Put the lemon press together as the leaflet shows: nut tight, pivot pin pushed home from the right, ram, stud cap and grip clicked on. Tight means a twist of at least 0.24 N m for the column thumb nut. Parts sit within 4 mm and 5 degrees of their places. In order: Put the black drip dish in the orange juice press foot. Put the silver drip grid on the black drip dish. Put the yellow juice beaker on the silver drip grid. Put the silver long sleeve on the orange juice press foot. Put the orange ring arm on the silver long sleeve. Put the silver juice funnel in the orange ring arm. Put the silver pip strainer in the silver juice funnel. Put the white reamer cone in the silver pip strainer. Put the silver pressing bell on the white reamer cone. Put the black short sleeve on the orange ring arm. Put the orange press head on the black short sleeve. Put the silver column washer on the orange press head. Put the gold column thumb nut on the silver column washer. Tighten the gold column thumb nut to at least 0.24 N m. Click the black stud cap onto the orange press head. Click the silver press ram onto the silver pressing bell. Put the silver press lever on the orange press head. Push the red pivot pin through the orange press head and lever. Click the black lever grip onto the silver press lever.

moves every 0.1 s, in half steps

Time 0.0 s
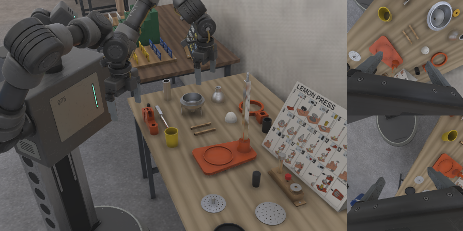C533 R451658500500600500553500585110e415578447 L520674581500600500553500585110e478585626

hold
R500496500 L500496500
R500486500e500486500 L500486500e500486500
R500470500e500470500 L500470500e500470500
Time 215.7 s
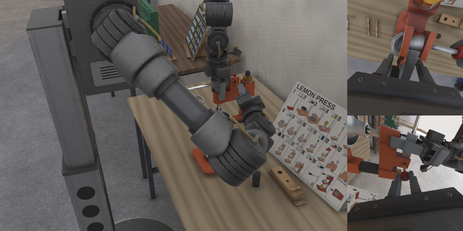C533 R547658528491487599452413485020e525634408 L528671540500600500531500405058e526572593

L500500502
hold
hold
L500500498
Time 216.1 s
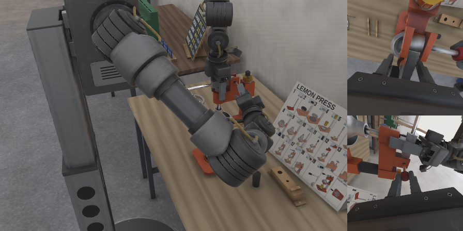C533 R547658528492487599452413484020e525634408 L528671540500600500531500405058e526572593

L502500498500500500460
L500500498500500500460
L500500500500500500460
L500500500500500500460
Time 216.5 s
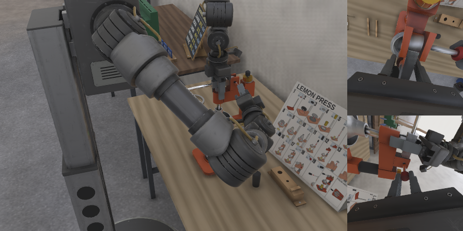C533 R547658528492487599452413484020e525634408 L528671540500600500531500405040e526572593

L500498500500500500460
hold
hold
hold
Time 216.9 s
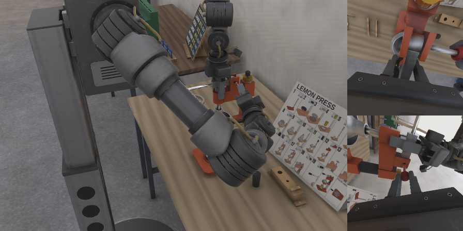C533 R547658528492487599452413484020e525634408 L528671540500600500531500405039e526572593

hold
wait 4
R499500504
R497500509
R496498513
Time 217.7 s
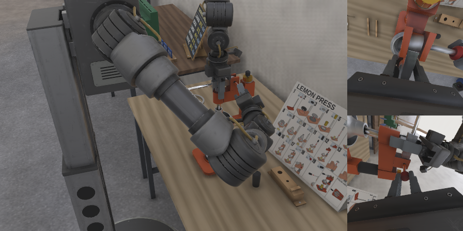C533 R547658529492487599452413484020e525634408 L528671540500600500531500405039e526572593

R494498513
R495500515
R495500517
R492500526 L502498498
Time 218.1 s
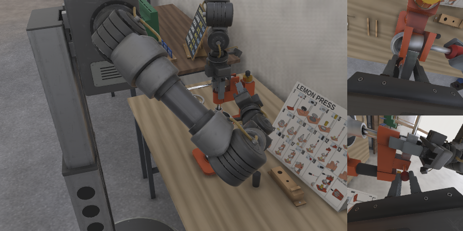C533 R546658531492487599452414484020e525635410 L528671540500600500531500405039e526572593

R489500532
R487500539
R486498537
R488498535
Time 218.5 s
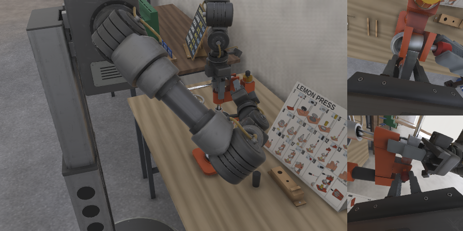C533 R544658536492487599452414485020e526637413 L528671540500600500531500405039e526572593

R489500532
R489500530 L501498496
R491500528
hold
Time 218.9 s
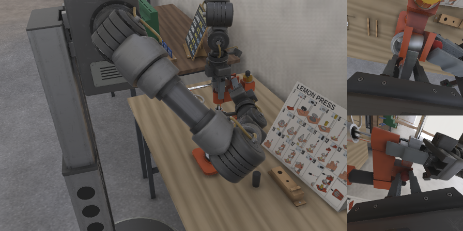C533 R543658539492486599452414484020e526638415 L528671540500600500531500405039e526572593

hold
hold
R495500515 L502498498
R496500511e507496505 L500498500
R497500507
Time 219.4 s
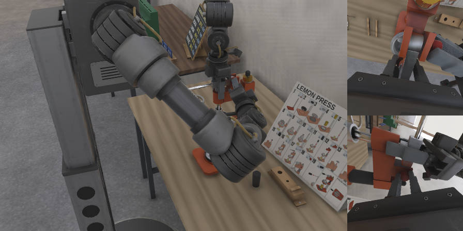C533 R543658539492486599452414484020e527638416 L528671540500600500531500405039e526572593

R500500502498500500514 L500498500500500500510
R500500500
hold
hold
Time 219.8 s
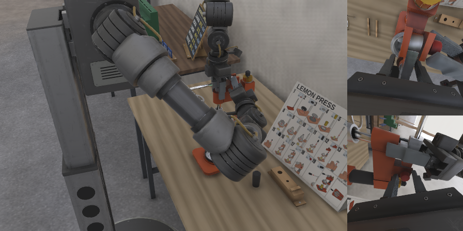C533 R543658539492487599452413485034e527637415 L528671540500600500531500405049e526572593

hold
hold
R499500496
R501502482
R504506463
